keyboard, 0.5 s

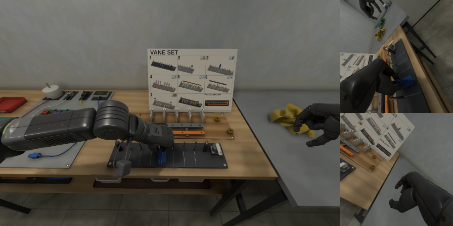R 382 292 231, 1 100 0, 1 0 100, 21, tips 15 21 124, 15 72 125, 6 43 74, -10 40 66, -21 39 59. L -26 398 252, -1 98 22, -98 3 -17, 0, tips 15 -32 125, 17 -51 125, 7 -45 63, -10 -43 56, -22 -42 51. Base. Head 0 32. Camera 1265, 0 67 74, 100 0 0

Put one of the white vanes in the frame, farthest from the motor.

R> x1 L> a9 r44 w10 e1 z6 thumb -1 -3 0 index -1 -3 -1 middle -1 0 7 ring 0 2 8 little 1 2 7
